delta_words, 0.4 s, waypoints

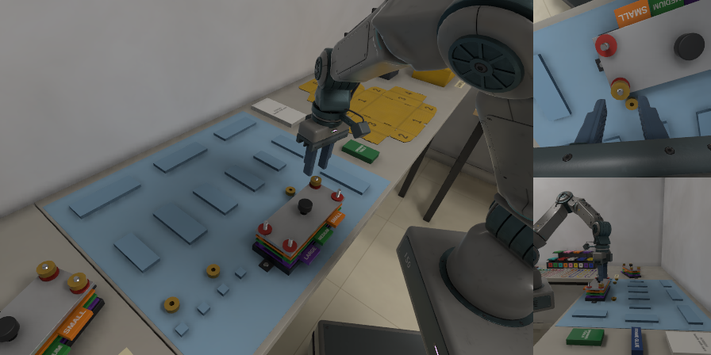R 149 426 571, 0 100 0, -78 0 -62, 37. Base. Camera 543, 5 63 77, 100 -9 0

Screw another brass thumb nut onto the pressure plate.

R left 12 away 10 ccw 50 B500500500
